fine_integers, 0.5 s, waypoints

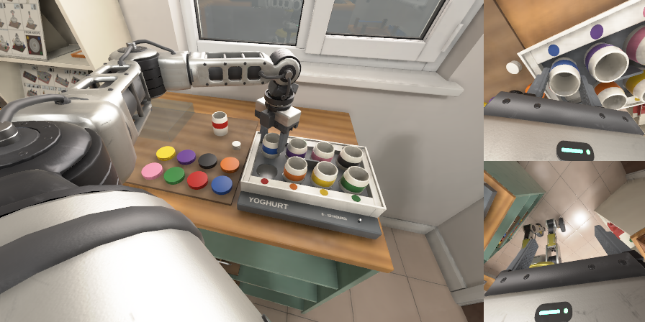R 310 -290 285, 0 0 -100, 0 -100 0, 110. L 459 303 87, 0 0 -100, -5 -100 0, 55. Base. Head 46 45. Camera 97 58 445, 49 50 -71, 72 -70 0
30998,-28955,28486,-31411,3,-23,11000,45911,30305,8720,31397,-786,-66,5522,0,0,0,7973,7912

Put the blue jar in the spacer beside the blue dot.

30999,-28941,28491,-31412,1,-23,11000,45910,30304,8220,31398,-789,-47,7022,-1,1,1,7969,7910
